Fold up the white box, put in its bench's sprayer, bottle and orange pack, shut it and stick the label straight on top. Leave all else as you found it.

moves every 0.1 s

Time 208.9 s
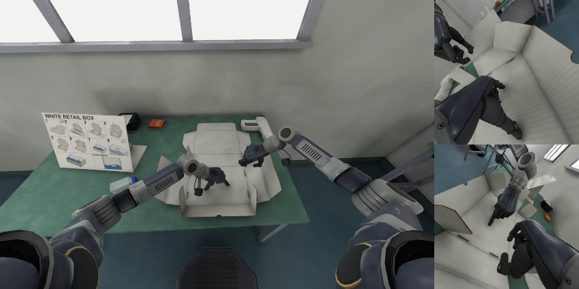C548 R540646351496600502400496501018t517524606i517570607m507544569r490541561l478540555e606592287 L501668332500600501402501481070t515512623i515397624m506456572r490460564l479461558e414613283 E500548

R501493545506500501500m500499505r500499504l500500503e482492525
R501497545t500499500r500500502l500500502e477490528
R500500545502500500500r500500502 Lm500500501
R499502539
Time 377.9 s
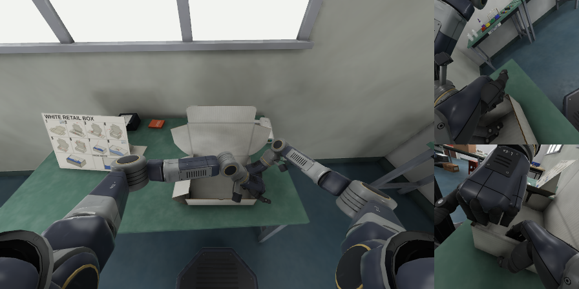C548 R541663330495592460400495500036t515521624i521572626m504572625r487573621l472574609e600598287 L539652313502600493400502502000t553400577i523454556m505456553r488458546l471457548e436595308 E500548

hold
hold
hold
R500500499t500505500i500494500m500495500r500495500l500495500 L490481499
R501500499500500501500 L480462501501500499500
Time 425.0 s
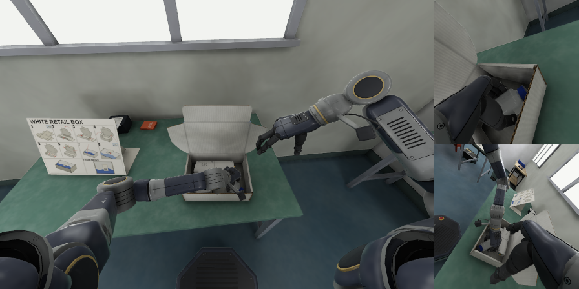C548 R549587324495600500400495506096t515488623i524606624m506606625r490540566l478539560e622571272 L520663332500600500436500423044t515484624i521425626m503425626r488426622l472426609e425607296 E500548

L499499499t500502500i500498500m500498500r500498500l500497500
Lt500502500i500496500m500496500r500496500l500496500
Lt500503500i500496500m500495500r500496500l500495500
Lt500507500i500492500m500491500r500491500l500490500
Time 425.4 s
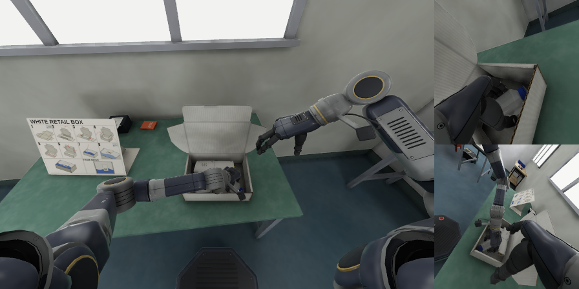C548 R549587324495600500400495506096t515488623i524606624m506606625r490540566l478539560e622571272 L519663332500600501436500423051t515487624i521421626m503421626r488422622l472422609e425607296 E500548

Lt500505500m501493499l500491500
Lm501496499
Ll500498500
hold
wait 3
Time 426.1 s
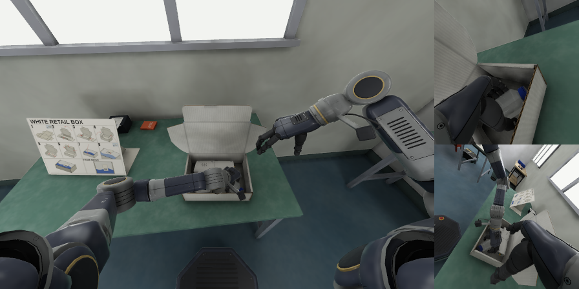C548 R549587324495600500400495506096t515488623i524606624m506606625r490540566l478539560e622571272 L519663332500600500436500423062t515492624i521415626m504415625r488415622l472413610e425607296 E500548

R498500495500503500500 L500480499
R496500492500506499500 L500461499
R495500491500507499500 L499454499e498481515
R495500491500507499500 L497455498e497479515
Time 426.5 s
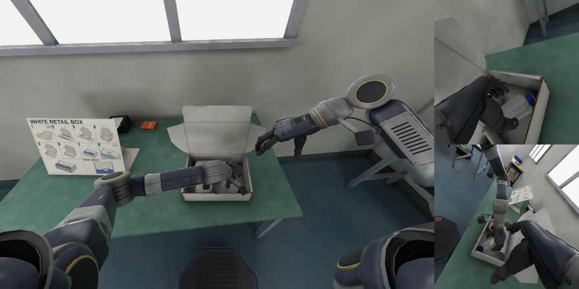C548 R548588321495600500401495513096t515488623i524606624m506606625r490540566l478539560e623571270 L519650332500600501436501423062t515492624i521415626m504415625r488415622l472413610e424602300 E500548

R496500492500507499500 L487461493500502500500
R495500492500507499500e503496493 L474469488500503500500
R494500491500507499500e503495493 L461480484500504500500
R495500491500507499500e504496491 L453490479499506501500
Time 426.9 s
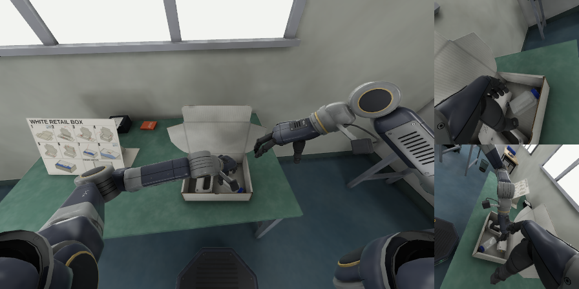C548 R547588318497600500403497524096t515488623i524606624m506606625r490540566l478539560e624569266 L509636328500600501433501426062t515492624i521415626m504415625r488415622l472413610e413597298 E500548

R495500491500507499500 L451495477499506501500
R496500492500507499500 L451496478500506500500
R496500492500506500500 L450496478500507500500e453485454
R496500492500506500500 L450495478499507500500e455477451
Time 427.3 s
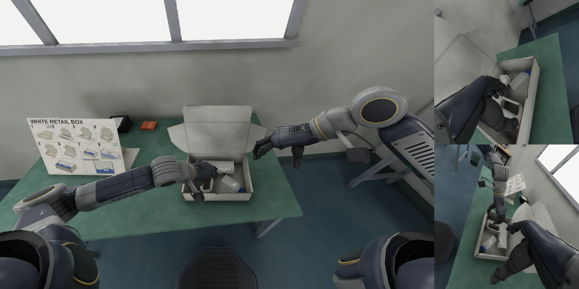C548 R545588315498600501406498534096t515488623i524606624m506606625r490540566l478539560e626568263 L488634318500600501426501433062t515492624i521415626m504415625r488415622l472413610e392593280 E500548

R496500491500507499500 L450495478499506500500e461474446
R496500491499507499500 L451495478499506500500e466470442
R496500492499507499500 L451495478499506501500
R497500493500506499500 L454496480500505501500
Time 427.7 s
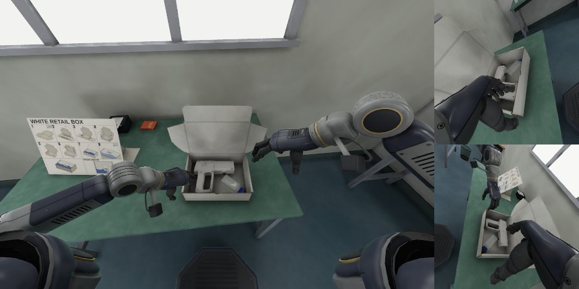C548 R544589312500600500410500544096t515488623i524606624m506606625r490540566l478539560e627566261 L466632309500600500420500440062t515492624i521415626m504415625r488415622l472413610e377580254 E500548

R498500495 L472497487500503500500
R500500498500501500500 L491499495
hold
hold
